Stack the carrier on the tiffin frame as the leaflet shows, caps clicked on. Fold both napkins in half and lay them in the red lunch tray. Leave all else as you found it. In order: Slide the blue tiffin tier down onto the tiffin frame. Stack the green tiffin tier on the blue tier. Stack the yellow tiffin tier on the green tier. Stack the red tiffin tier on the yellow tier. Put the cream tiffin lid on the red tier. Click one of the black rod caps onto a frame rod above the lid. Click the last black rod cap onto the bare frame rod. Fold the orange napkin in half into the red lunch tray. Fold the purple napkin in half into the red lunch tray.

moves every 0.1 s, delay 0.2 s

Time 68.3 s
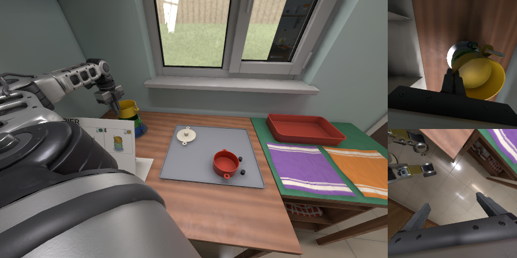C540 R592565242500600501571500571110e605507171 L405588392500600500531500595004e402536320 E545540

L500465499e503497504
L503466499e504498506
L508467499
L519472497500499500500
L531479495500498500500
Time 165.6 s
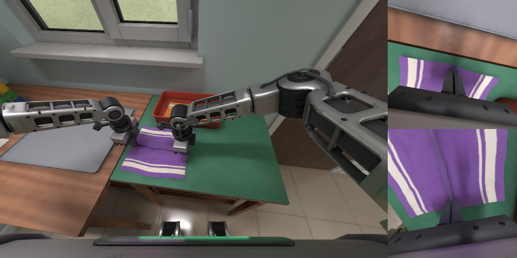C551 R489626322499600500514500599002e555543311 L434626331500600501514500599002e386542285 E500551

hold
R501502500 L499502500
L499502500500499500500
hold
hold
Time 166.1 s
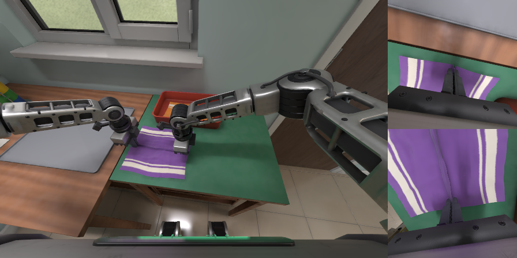C551 R489626322499600500513500599002e555543311 L434626331500600501513499599002e386542285 E500551

R500496500 L499496500
R501488500 L500488500
R502476502501500500500 L502476502e497487499
R505467504502500499500 L505467504501500500500e498483501
R512463511503500499500 L511463510503500500500
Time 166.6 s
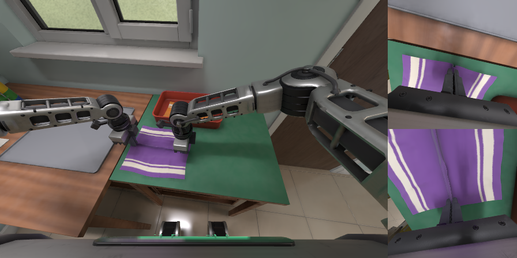C551 R490621322499600500513500599002e557540312 L434621331500600501513499599002e385540284 E500552

R519463518504500499500 L518462517505500499500
R525463524506500499500 L525462523506501499500
R528463527508500499500 L528463526507501499500
R529463528508501499500e525472494 L529462527508500499500
R529463528508501498500 L529462528509500499500
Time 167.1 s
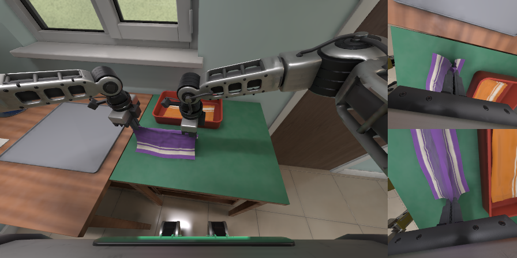C551 R500600332501599510513490599002e568527311 L445600340501599510514490599002e389532290 E500551

R529464529508500498500 L529464528509500499500
R528466531509500499500 L528467530509501499500
R523474537510501499500 L523474537510501498500
R518484543511501498500 L517484543511500498500e519494513
R512493550512500498500 L512493550513500498500e520498513
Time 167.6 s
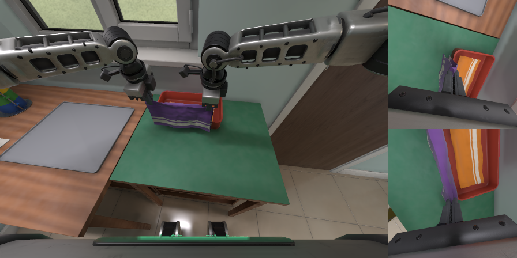C551 R515582349503596527514473595002e579516307 L460582357504596527514473595002e400526299 E500551

R509499555513500498500 L509499555514500498500e521504513
R508502556514500498500 L508503556514500498500e524508514
R507504555514500498500 L507505556514500498500e524511513
R507511553514500498500 L507511553515500498500
R506518548515500498500 L506519547515500498500
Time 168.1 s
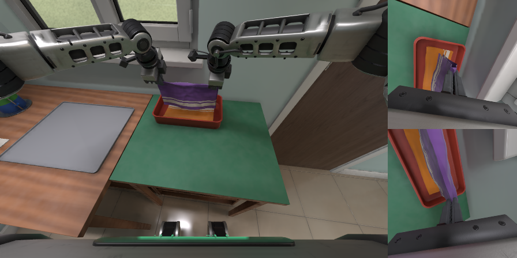C551 R521581378507587548513451586002e574519309 L466581386507587549512451586002e413529306 E500552

R504528534512500498500 L504527534511500499500
R501531519507499499500 L501531519507500500500
R499532499500499500500 L498533499501500500500
R497532483495500501500 L497532483494500501500
R496531475491500502500 L496530475490500501500e493506497
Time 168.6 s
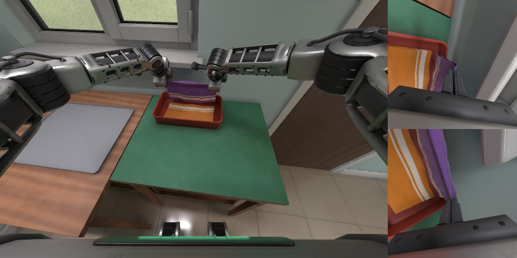C551 R523596392509580560511440579002e567529311 L467597399509579560511439579002e421539309 E500551

R496530472489500502500 L496529472489500502500e492505496
R495528471488500502500 L495529472489500502500e493507496
R496526472489500501500 L495528473489500502500e495508496
R496526475489500501500 L496526475489500501500e497507498
R497525477489500502500 L497524477488500501500
